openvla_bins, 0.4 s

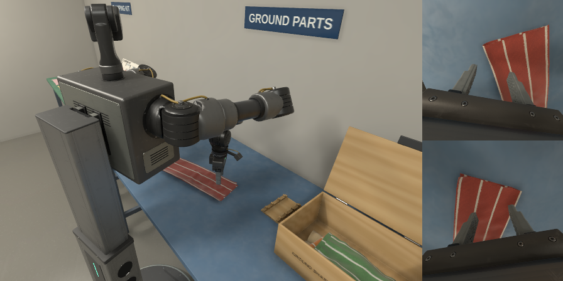R 39 165 1159, 1 87 50, -19 49 -85, 59. L -264 95 1312, 5 84 54, 91 -26 32, 59. Base. Camera 803, -1 -87 -49

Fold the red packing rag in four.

132 101 151 125 80 103 151 144 125 118 136 175 155 151 128 128 128
